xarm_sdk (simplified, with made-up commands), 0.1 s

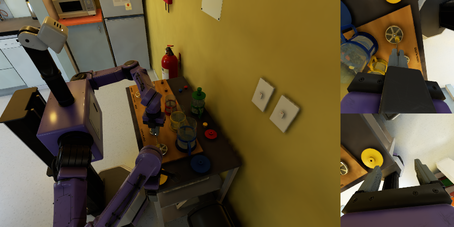R 329 -371 118, 0 0 -100, -35 -94 0, 81. L 394 -125 156, 0 0 -100, -87 49 0, 5. Base. Camera 322 -675 818, 19 69 -70, 96 -29 -3
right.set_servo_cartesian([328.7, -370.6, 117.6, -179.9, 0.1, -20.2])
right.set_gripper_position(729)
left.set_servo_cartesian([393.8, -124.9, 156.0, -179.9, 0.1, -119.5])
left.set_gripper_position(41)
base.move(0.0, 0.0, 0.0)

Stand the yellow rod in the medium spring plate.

right.set_servo_cartesian([328.4, -370.4, 117.7, -179.9, 0.1, -20.2])
left.set_servo_cartesian([401.5, -131.9, 152.3, -179.9, 0.1, -119.5])
left.set_gripper_position(0)
base.move(0.1, 0.0, 0.0)
